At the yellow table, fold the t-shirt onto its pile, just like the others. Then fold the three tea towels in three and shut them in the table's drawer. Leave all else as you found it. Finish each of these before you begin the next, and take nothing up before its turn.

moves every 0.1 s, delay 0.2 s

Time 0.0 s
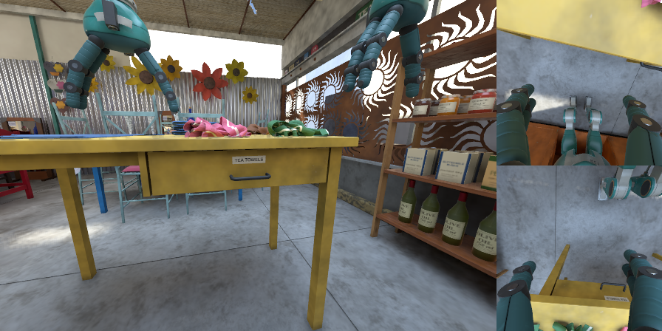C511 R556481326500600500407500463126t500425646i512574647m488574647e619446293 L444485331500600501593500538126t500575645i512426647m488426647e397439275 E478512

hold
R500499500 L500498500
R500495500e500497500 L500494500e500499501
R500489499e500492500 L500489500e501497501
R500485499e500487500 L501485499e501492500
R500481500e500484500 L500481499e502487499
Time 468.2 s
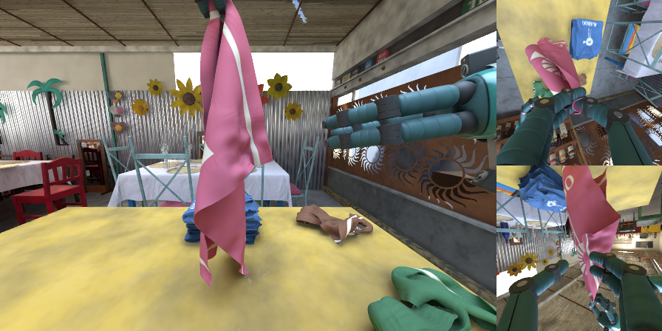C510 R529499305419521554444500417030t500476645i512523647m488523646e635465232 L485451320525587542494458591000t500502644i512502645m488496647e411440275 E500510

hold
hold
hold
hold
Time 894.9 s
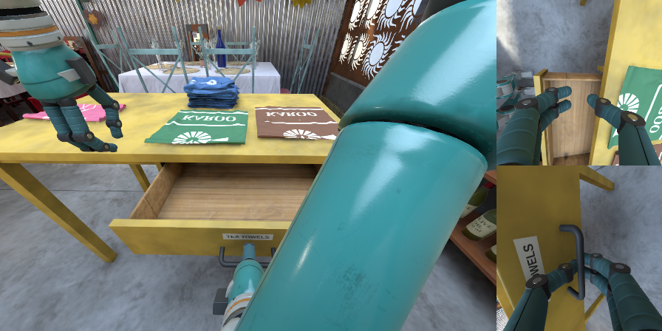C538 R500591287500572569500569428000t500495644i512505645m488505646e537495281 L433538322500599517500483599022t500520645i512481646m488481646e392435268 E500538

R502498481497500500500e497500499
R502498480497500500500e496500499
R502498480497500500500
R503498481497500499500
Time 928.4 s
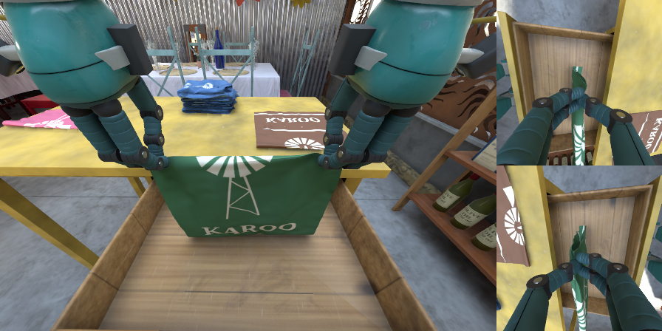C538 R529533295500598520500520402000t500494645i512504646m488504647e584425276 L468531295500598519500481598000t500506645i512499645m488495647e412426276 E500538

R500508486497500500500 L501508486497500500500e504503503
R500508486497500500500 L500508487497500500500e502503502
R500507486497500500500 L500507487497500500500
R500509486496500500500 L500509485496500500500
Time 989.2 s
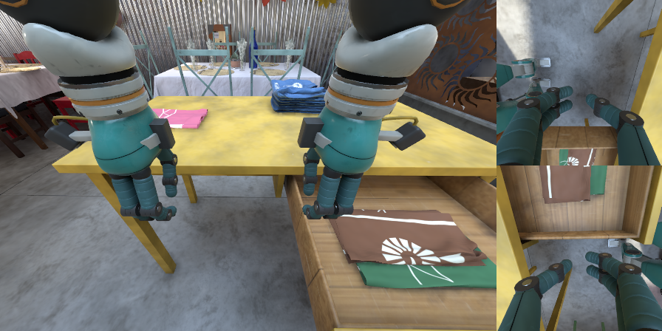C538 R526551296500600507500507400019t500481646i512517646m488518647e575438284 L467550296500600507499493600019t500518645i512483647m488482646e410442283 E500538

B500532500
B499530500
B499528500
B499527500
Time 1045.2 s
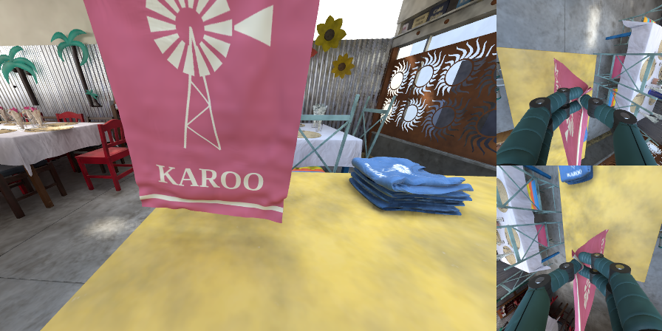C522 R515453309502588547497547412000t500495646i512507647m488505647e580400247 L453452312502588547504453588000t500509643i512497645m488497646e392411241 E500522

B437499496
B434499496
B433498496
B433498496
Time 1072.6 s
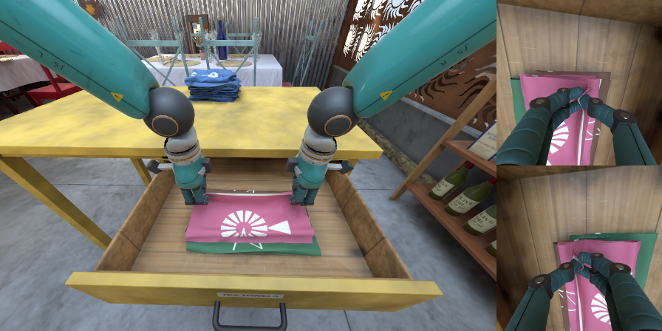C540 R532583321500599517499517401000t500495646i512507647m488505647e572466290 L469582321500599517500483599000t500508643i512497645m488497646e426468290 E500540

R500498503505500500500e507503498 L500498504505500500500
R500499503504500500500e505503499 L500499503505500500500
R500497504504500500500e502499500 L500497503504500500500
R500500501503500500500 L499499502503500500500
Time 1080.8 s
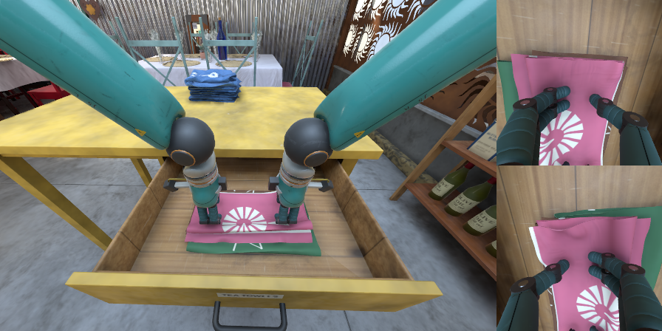C540 R522591316500598521501521402028t500477646i512521646m488522646e566475290 L477590317500598521500479598029t500524646i512478646m488478647e433475290 E500540

R500501495i500505501 L500501495
R500501494m500503501 L500501495i500497501m500497501
R500502495 L500501495
R500502495 L500501496
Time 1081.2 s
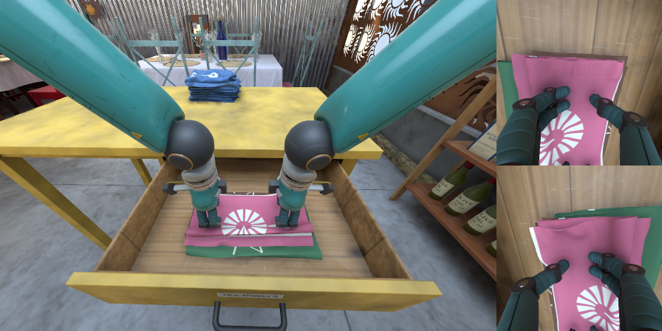C540 R522591314500598521501521402028t500477646i512522646m488522646e566475290 L477590315500598521500479598028t500524646i512478646m488479647e433474290 E500540

L500501497
R500501497 Lm500496501
Ri500505502
hold
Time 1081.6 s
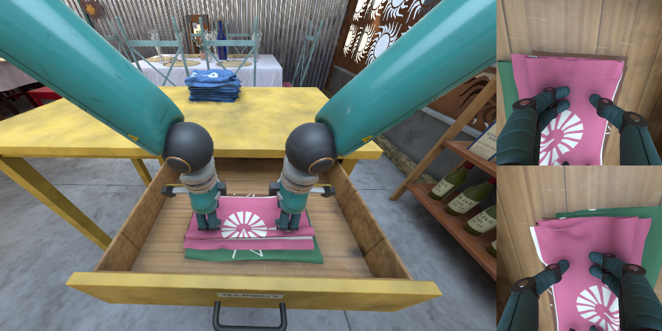C540 R522591313500598521501521402028t500477646i512522646m488522646e567475290 L477590314500598521500479598028t500524646i512478646m488479647e433474290 E500540

Li500497501
Ri500504501m500502501
R500501499 L499500499
R500500499 Lm500496500
R500499498 L500500499
R500498497 L500499498i500498501
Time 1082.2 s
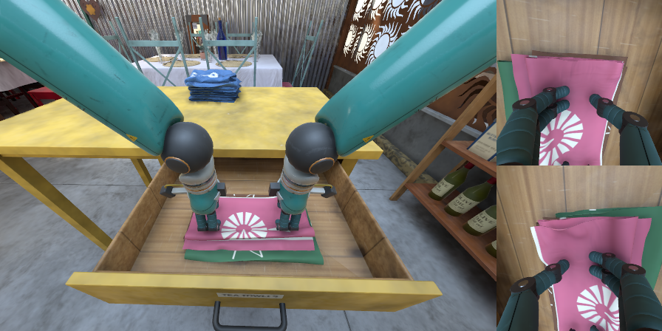C540 R522591313500598521501521402029t500477646i512523647m488523647e567475290 L477590313500598521500479598030t500524646i512477647m488477647e432474290 E500540

R500499496 L500499497
R501500496m500501500 L500500496m500499501
R501500496i500501500m500499499 L500501495i500499500m500500501
R500500496i500501500 L500501495m500502500
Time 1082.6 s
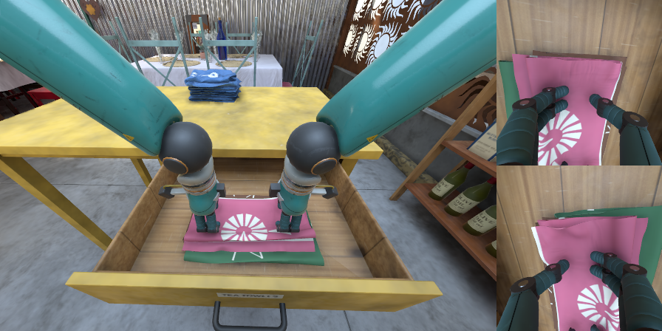C540 R522590311500598521501521402030t500477646i512525647m488524647e567474290 L477589312500598521500479598031t500524646i512477647m488475647e432474290 E500540

R500500496i500499500 L500501496i500499500m500502500
R500501495 L500501495i500499500
R500501495i500499500 L500501495i500500501m500501500
R500501495i500499500 L501501495i500500501
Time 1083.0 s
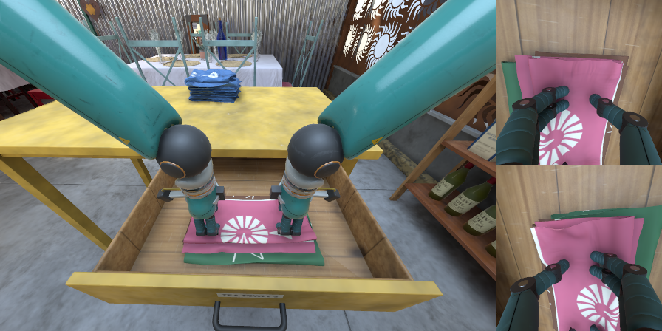C540 R522590309500598521501521402029t500477646i512524647m488522646e568474290 L477590310500598521500479598029t500524646i512477647m488478647e432474290 E500540

R500500495 L501500496i500499500
R500500495i500499499 L500500495i500499500
R500501496 L500501495
R500501496 L500501495i500499500
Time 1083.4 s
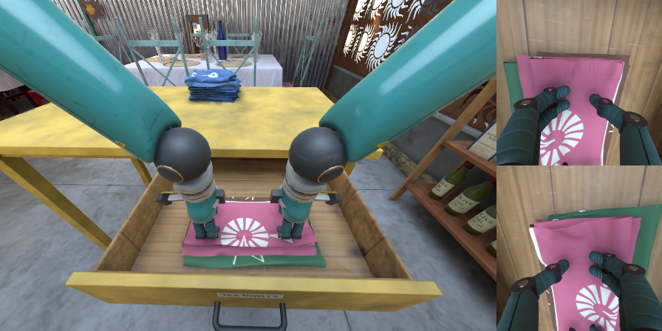C540 R522590307500598521501521402028t500477646i512522647m488522646e569475290 L477589308500598521500479598029t500524646i512478647m488479647e431474290 E500540

R500500495 L500500496e502498501
R500500495 L500500496m500499500
R500501496 L500501496i500499500
R500500496e498498500 L499501496
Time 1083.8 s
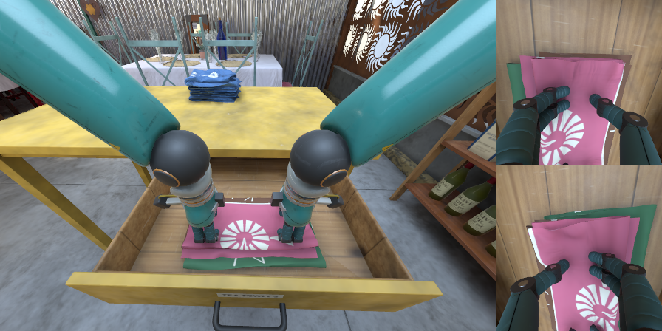C540 R522590306500598521501521402028t500477646i512522646m488522646e569475290 L477589306500598521500479598029t500524646i512478647m488479647e431474290 E500540

R500500496 L500501496
R500500497 L500500496i500499500
R500501497
hold
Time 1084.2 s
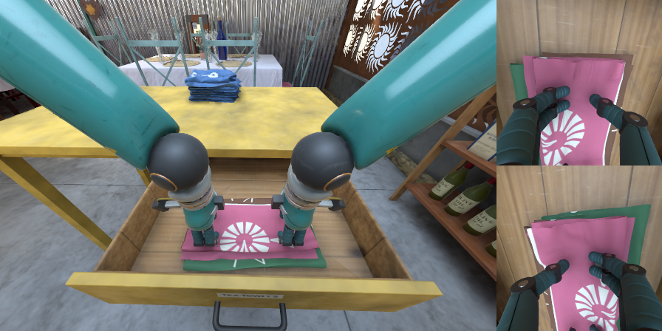C540 R522590304500598521501521402028t500477646i512522646m488522646e569475290 L477590304500598521500479598028t500524646i512478647m488479647e431474290 E500540

hold
hold
R500497501499500500500 L500497500
R500493501 L500493501
R500487501499500500500 L500487501499500500500
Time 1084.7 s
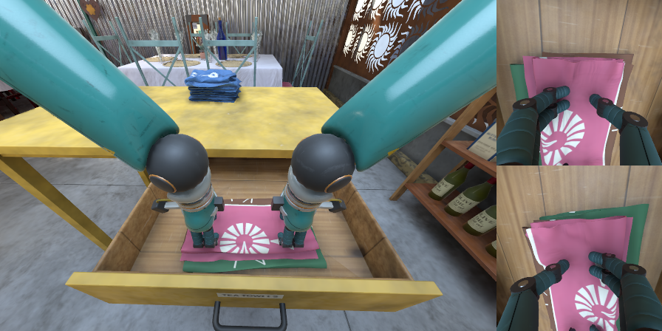C540 R522590304500598521501521402028t500477646i512522646m488522646e569474290 L477589304500598521500479598029t500524646i512478647m488478647e431474290 E500540

R501483500 L499483501
R502479500498500500500 L497479501498500500500
R503477500e504477501 L494477500498500500500e494476500
R504475500498500500500 L490476501498500500500
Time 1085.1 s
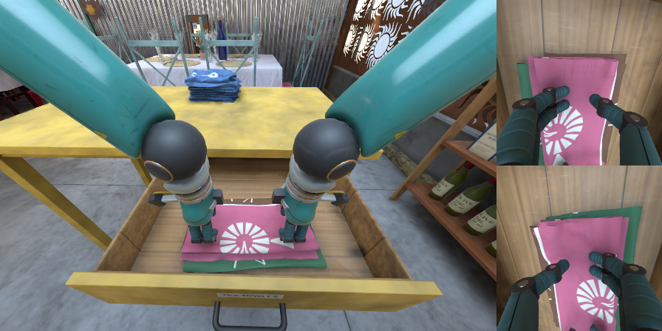C540 R523583304500598519501519402028t500477646i512522646m488522646e571468290 L477582305500598519500481598029t500524646i512478647m488478647e429468290 E500540

R505476498498500500500 L488477500498500500500
R505478498498500500500 L486478499498500500500
R504479497498500500500 L484478499498500500500
R504480497498500500500 L483478499498500500500
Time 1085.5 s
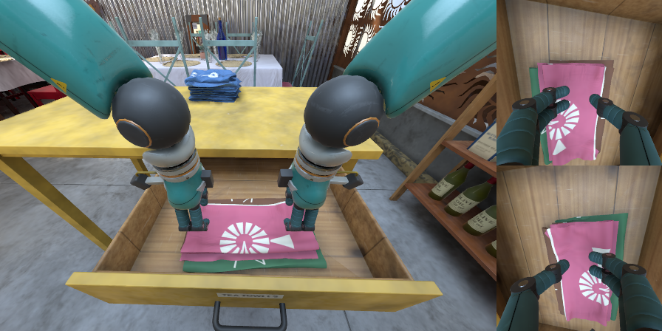C540 R525572304500599516500516401028t500477646i512522646m488522646e574458289 L472572305500599517500483599029t500524646i512478647m488478647e424458289 E500540

R503481496498500500500e503481497 L484479498498500500500e486478494
R502482495498500500500 L484479498498500500500
R501482494498500500500 L483478498498500501500
R501483493498500499500 L483479498498500501500
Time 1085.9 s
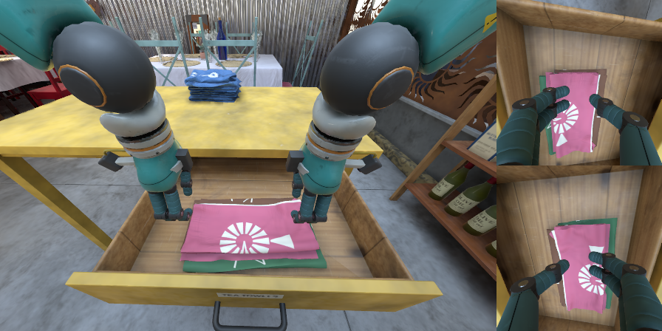C540 R526564302500599514500514401028t500477646i512522646m488522646e576451288 L465562304500599514500486599029t500524646i512478647m488478647e416448286 E500540

R501484492498500499500 L483480498498500500500
R501485491498500500500 L483480498e478487487
R501485490498500500500 L482480497499500500500e474491485
R501487489498500500500 L482480497498500500500e476491485
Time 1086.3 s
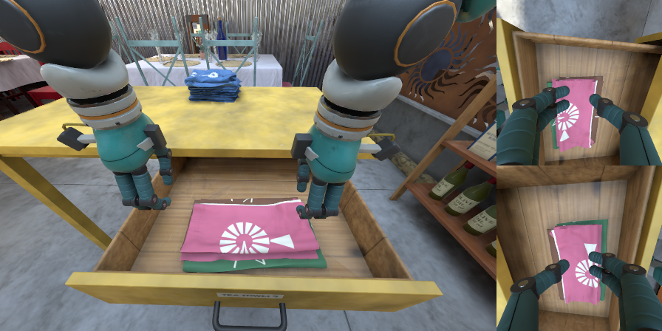C540 R526557299500599511500511401028t500477646i512522646m488522646e578445286 L458554303500599512500488599029t500524646i512478647m488478647e408441281 E500540

R500488489498500500500 L482482497
R500490490498500500500 L484485498
R500492491 L486487498499500501500
R500495493499500500500 L490491498
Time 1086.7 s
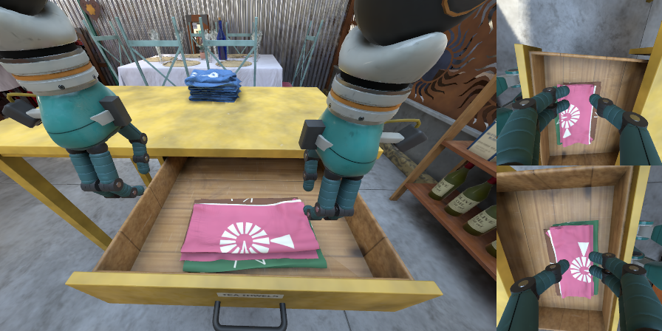C540 R526551293500600508500508400028t500477646i512522646m488522646e580441285 L450545302500599510500490599029t500524646i512478647m488478647e399437275 E500540

R500496495 L493494499
L496497500
hold
hold
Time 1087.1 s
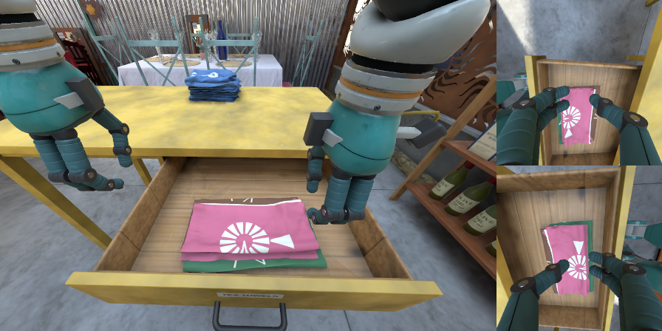C540 R526549291500600507500507400028t500477646i512522646m488522646e581439284 L446542301500600509500491600029t500524646i512478647m488478647e396435272 E500540

hold
B496500500
B484500500
B470500500
B463500501
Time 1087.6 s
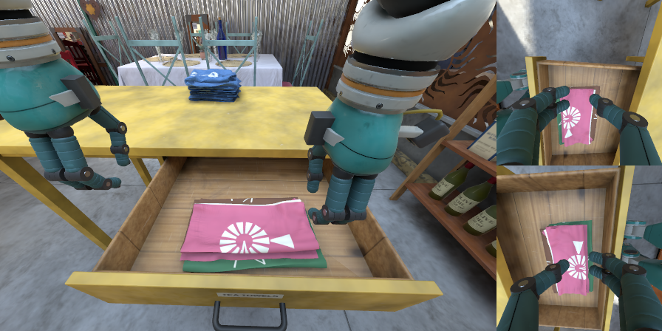C540 R527549291500600507500507400028t500477646i512522646m488522646e581439283 L446542301500600509500491600029t500524646i512478647m488478647e396434271 E500540

B467500501
B482500500
hold
hold
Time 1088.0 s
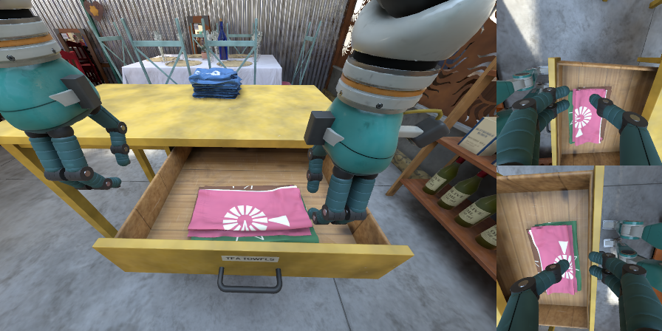C539 R526549292500600508500508400028t500477646i512522646m488522646e581440286 L446542301500600510500490600029t500524646i512478647m488478647e396435274 E500540

hold
hold
hold
hold
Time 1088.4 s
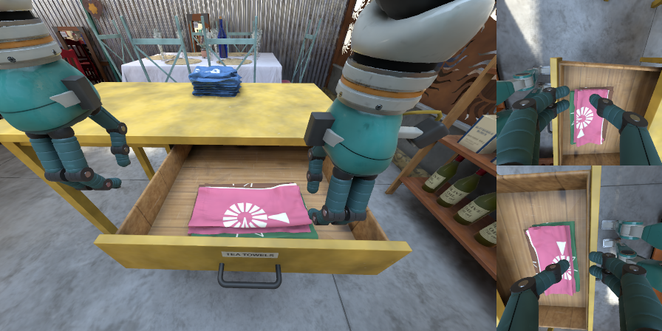C540 R527549291500600507500507400028t500477646i512522646m488522646e581439284 L446542301500600509500491600029t500524646i512478647m488478647e396435272 E500540

hold
hold
hold
R498500497t500502500i500498500m500498500
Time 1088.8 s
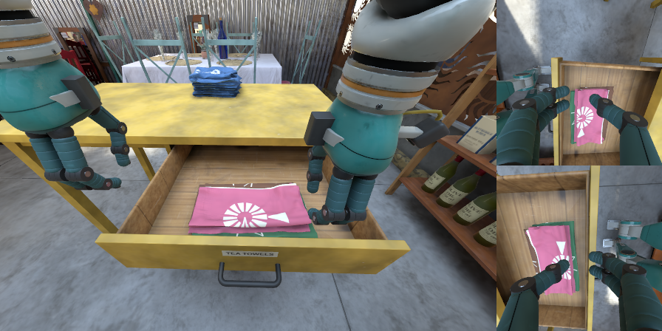C540 R526549291500600507500507400028t500477646i512522646m488522646e581440284 L446542301500600509500491600029t500524646i512478647m488478647e396435272 E500540

R496501495501500501500t500503499i500499500
R493503492501501502500t500509498i500494499m500494499
R491504490502501502500t500503499i500499500m500499500
R488505487502501502500t500506498i500495499m500495499
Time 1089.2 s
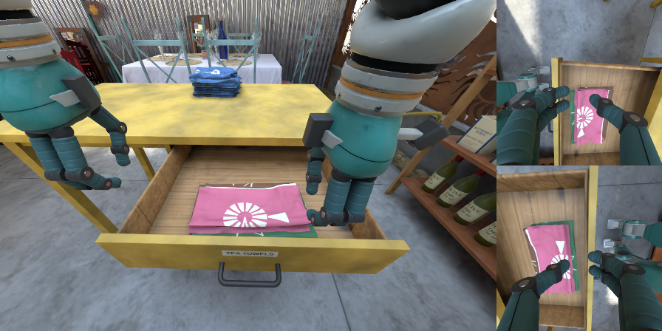C540 R525550290499600508500508400025t500479645i512521646m488521646e580440285 L446542301500600509500491600029t500524646i512478647m488478647e396435272 E500540

R486506485503501503500t500496501i500502501m500501501
R485508485503501503500i500502501m500502501
R486510485503501503500
R487511485504501502500e485516507
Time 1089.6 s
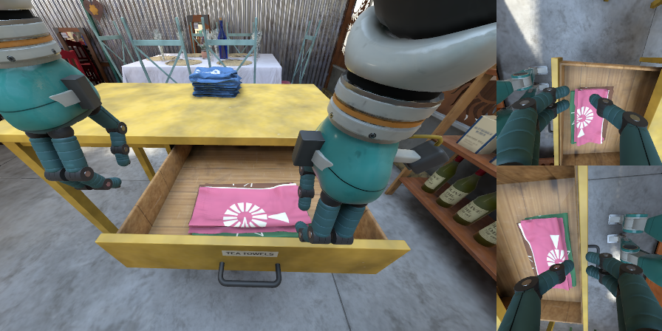C540 R519553283495599512498512401021t500481645i512519646m488519646e576445287 L446542301500600509500491600029t500524646i512478647m488478647e396435272 E500540

R487512484505500501500e481518507
R487514485506500500500e480522506
R488514487506501500500e479524505
R488516488506501500500e479526504
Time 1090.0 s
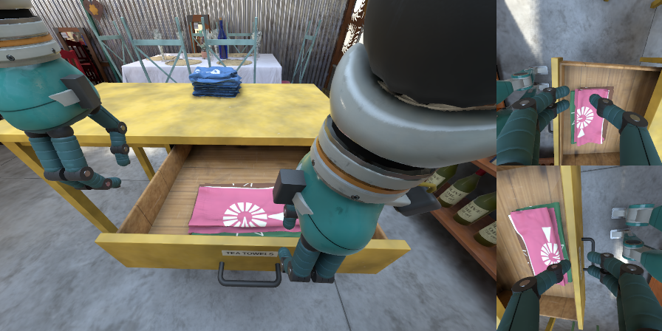C540 R513558277494598520497520402024t500479645i512520647m488520647e569453290 L446542301500600509500491600029t500524646i512478647m488478647e396435272 E500540

R489518489506500500500e478528503
R489518492507500499500
R490520493507501498500
R490520494508501498500
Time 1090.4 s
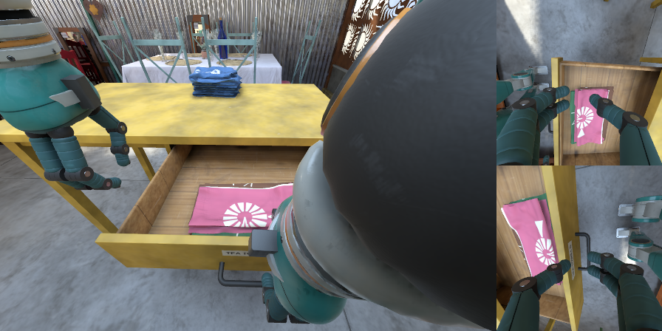C540 R509564273494596528497528404024t500479645i512520647m488520647e559464291 L446542301500600509500491600029t500524646i512478647m488478647e396435272 E500540

R490520495508501498500
R491521496508501497500e473525494
R492521497508500497500e474524492
R494519498507500498500e481521492
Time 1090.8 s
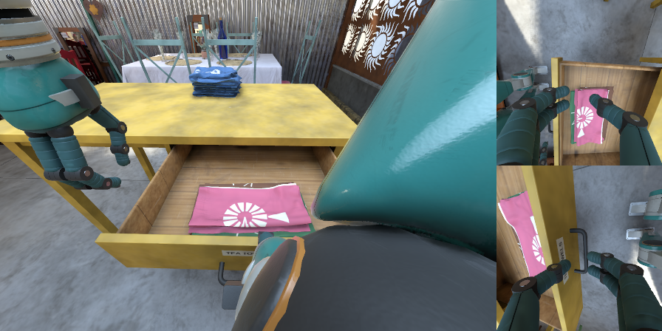C540 R504574271498591540497540409024t500479645i512520647m488520647e548476290 L446542301500600509500491600029t500524646i512478647m488478647e396435272 E500540

R497516499505501498500e487517494
R498511501
R498508501502500499500
R499504501
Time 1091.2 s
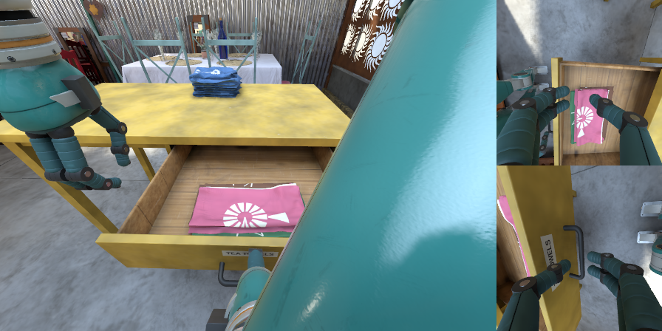C540 R502581271501588547497547412024t500479645i512520647m488520647e542484287 L446542301500600509500491600029t500524646i512478647m488478647e396435272 E500540

hold
hold
hold
R500502500501500500500t500501500i500498500m500498500
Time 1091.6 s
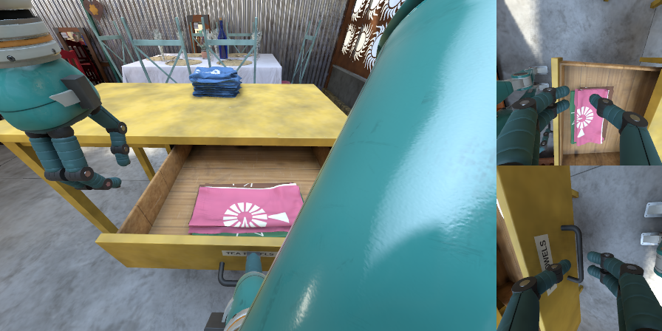C540 R502582271501587549498549413024t500479645i512520647m488520647e541485286 L446542301500600509500491600029t500524646i512478647m488478647e396435272 E500540

R500503500502500500500t500507498i500494498m500494498
R499506501503500500500t500502499i500498499m500497499
R499508502505500500500t500508498i500493498m500493498
R500509502506500499500t500500501i500500501m500500501
R500508503506500500500t500505499i500496499m500496499
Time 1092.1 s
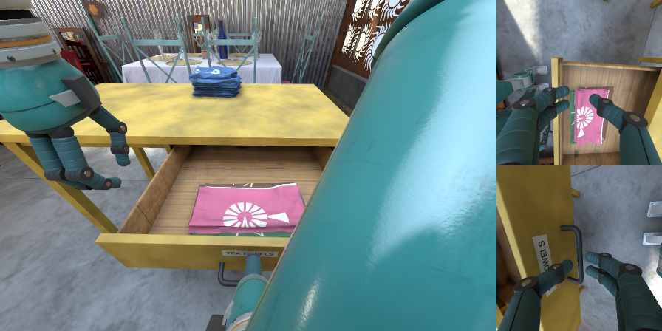C540 R502584272501585553498553415015t500483644i512516645m488515645e540488285 L446542301500600509500491600029t500524646i512478647m488478647e396435272 E500540

R500509503504500500500t500496502i500503501m500503501
R500508504503500500500i500503501m500503501
R500507504
R500507504
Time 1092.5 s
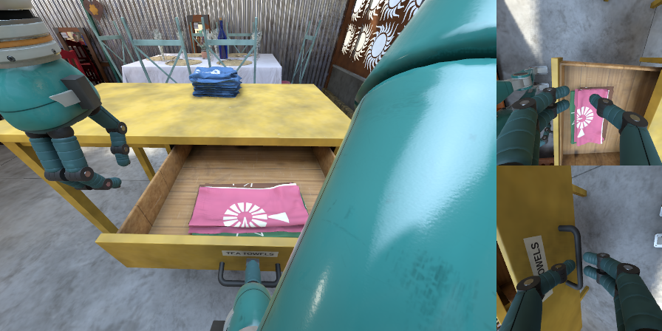C540 R502588273501581559498559419015t500483645i512516646m488516646e538493283 L446542301500600509500491600029t500524646i512478647m488478647e396435272 E500540

R500505504
R500503503
hold
hold
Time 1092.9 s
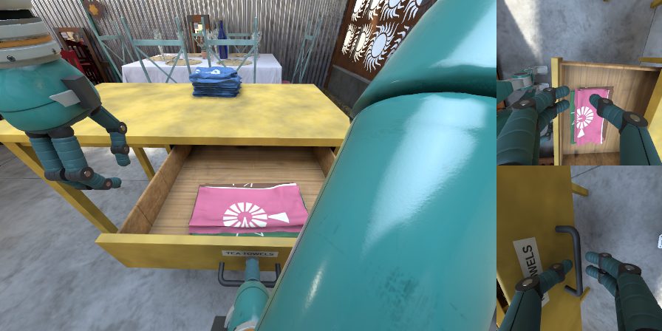C540 R502590275501581559498559419018t500482646i512517647m488517647e538494283 L446542301500600509500491600029t500524646i512478647m488478647e396435272 E500540

R500500500
hold
Rt500505500i500496500m500496500
Ri500495500m500495500
Rt500506500i500495500m500495500
Rt500506500i500495500m500495500
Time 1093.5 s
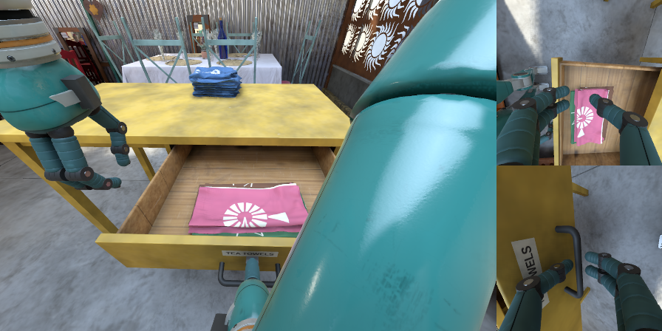C540 R502590275501581559498559419011t500486646i512514647m488514647e538494283 L446542301500600509500491600029t500524646i512478647m488478647e396435272 E500540

Rt500501500i500495500m500495500
Ri500495500m500495500
Ri500495500m500495500
Rt500503499i500499500m500499500
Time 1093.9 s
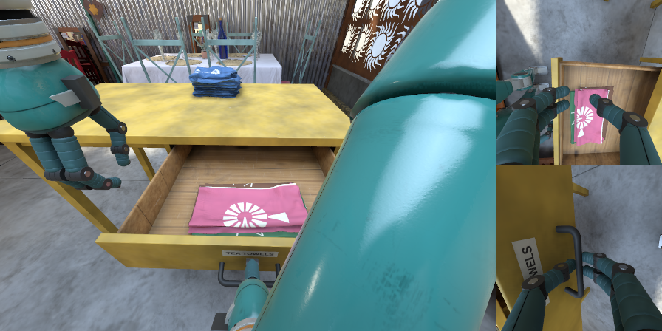C540 R502590275501581559498559419005t500487646i512508647m488508647e538494283 L446542301500600509500491600029t500524646i512478647m488478647e396435272 E500540

Rt500513495i500494497m500493497
Rt500521490i500487493m500486493
Rt500526486i500482490m500481490
Rt500523487
Rt500522488i500481491m500481490
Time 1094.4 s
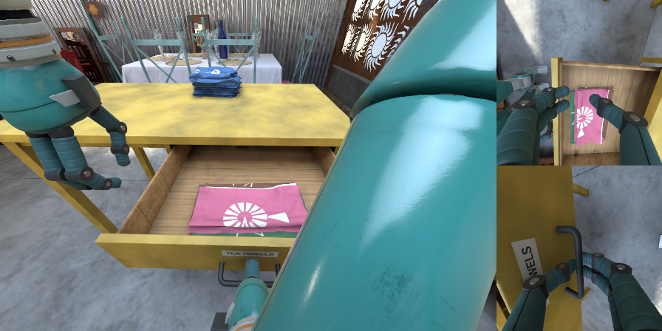C540 R502590276501581559498559419000t500492644i512507646m488507646e538494283 L446542301500600509500491600029t500524646i512478647m488478647e396435272 E500540

Ri500482491
hold
Rt500520489
hold
R499498495500500500500
R499498497e496498500
R500499499500500500500e496498500
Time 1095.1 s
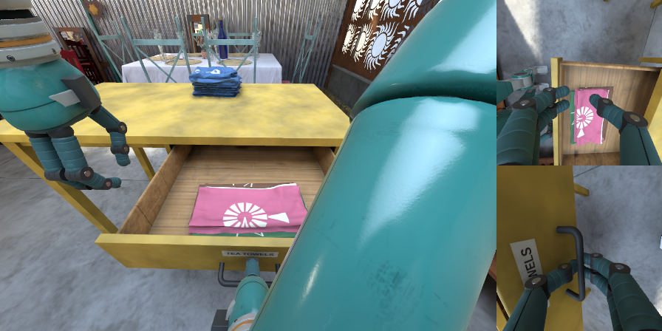C540 R502591276502580559498559420000t500494644i512505645m488505646e538494282 L446542301500600509500491600029t500524646i512478647m488478647e396435272 E500540

R500500502501500500500
R500501505502500500500
R500501509503500500500i500484491m500483491
R500501514504500500500t500517489i500485492m500485492
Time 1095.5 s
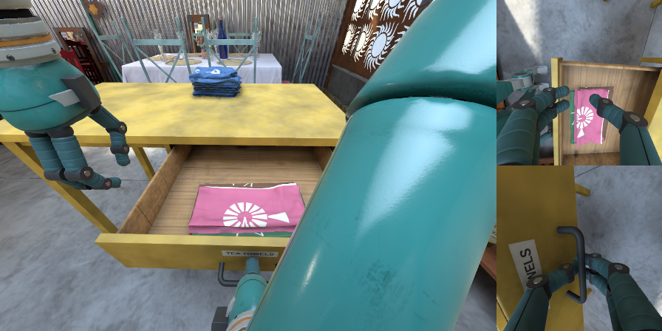C540 R502591278502580560498560420000t500498643i512502644m488502645e538494283 L446542301500600509500491600029t500524646i512478647m488478647e396435272 E500540

R500502517505500500500
R501502523505500500500
R501502527504500500500m500485492
R501502528504500499500e501495501
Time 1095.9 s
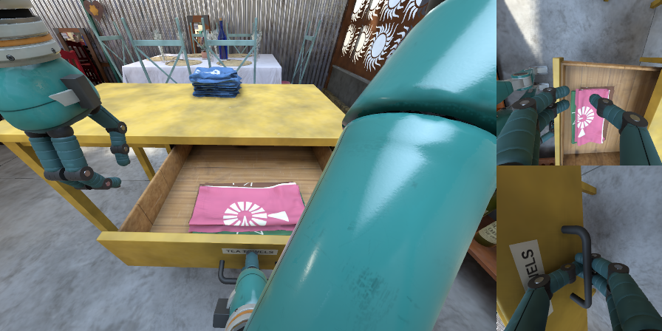C540 R502592284501574567498567426000t500499642i512502644m488502644e537495282 L446542301500600509500491600029t500524646i512478647m488478647e396435272 E500540

R501502527504501499500e500495501
R501502526503501500500e501496502
R501502526503500500500t500516490
R501502527503500499500t500514491i500486493m500486493
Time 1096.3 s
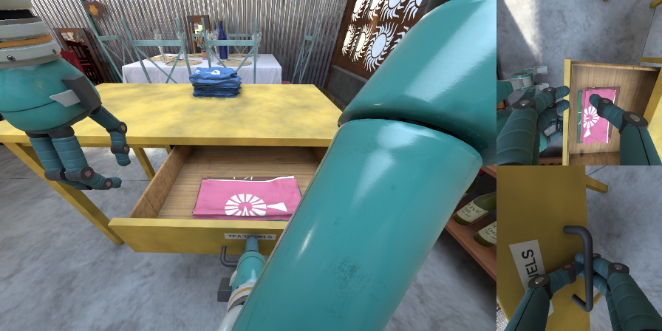C540 R502592291502570572498572430000t500500641i512502644m488502644e537495282 L446542301500600509500491600029t500524646i512478647m488478647e396435272 E500540

R502502529504500499500t500510494i500489495m500489495
R502502529505500500500t500507497i500492497m500492497
R502501528505501500500t500503499i500495499m500495499
R502501528505501500500t500499501i500498500m500498500 L500501501
